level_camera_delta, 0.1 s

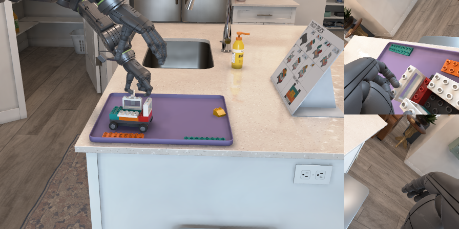R -68 249 893, 0 100 0, 99 0 -15, 81, tips 13 -10 103, 18 89 104, 3 90 105, -11 90 102, -24 88 86. L -104 484 1271, -1 100 0, -89 -1 46, 24, tips 13 -14 91, 13 -65 91, 5 -37 62, -8 -34 55, -18 -33 50. Base. Camera 588, 0 40 92, 100 -1 0

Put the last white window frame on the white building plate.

R500500500 L498497512500493500494t501496500i501505500m500500500r500500500l500500500 B500500500
